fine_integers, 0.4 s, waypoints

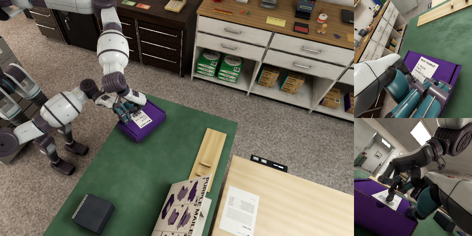R 717 11 938, 67 -26 -70, 65 -25 72, 31, tips 22 33 153, 30 84 155, 5 84 155. L 730 86 923, -26 -3 -97, -76 -62 22, 0, tips 29 -54 100, 26 -59 153, 8 -54 93. Base. Camera 1176 -538 1879, -19 56 -81, 94 35 3
71745,1101,93770,19909,13737,5794,3093,2161,3311,15319,2990,8441,15463,541,8447,15477,72982,8634,92292,26847,-12990,-3322,0,2937,-5371,10007,2595,-5910,15337,822,-5419,9296,0,0,0

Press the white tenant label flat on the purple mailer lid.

71838,989,93096,19893,13749,5749,4781,1962,1607,15420,2998,8497,15471,539,8442,15481,72778,8030,92000,26818,-13007,-3364,0,2946,-5466,9995,2590,-6068,15394,816,-5456,9319,7,0,0
